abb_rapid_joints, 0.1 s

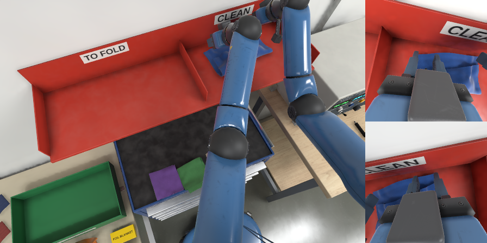R joints 11 61 69 7 -94 -8, 803 -335 399, 59 0 -80, -1 -100 0, 38. L joints -34 73 40 -22 -77 32, 778 -160 399, 67 -1 -75, -1 -100 0, 38. Torso joints 844. Base. Camera 244 177 991, 42 -15 -90, -38 -93 -2
T_ROB_R: MoveAbsJ [11.4,60.9,69.1,6.6,-94.0,-8.3], vmax, fine, tool0;
T_ROB_R: g_MoveTo 38.0;
T_ROB_L: MoveAbsJ [-34.3,72.8,40.1,-22.3,-77.4,31.6], vmax, fine, tool0;
T_ROB_L: g_MoveTo 38.4;
Set_torso [844.4];
Set_base [0.0,0.0,0.0];

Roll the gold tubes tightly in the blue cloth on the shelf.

T_ROB_R: MoveAbsJ [11.0,60.5,67.1,6.3,-91.1,-8.5], vmax, fine, tool0;
T_ROB_L: MoveAbsJ [-33.9,71.9,39.4,-22.8,-75.1,32.3], vmax, fine, tool0;
Set_base [0.1,0.0,0.0];
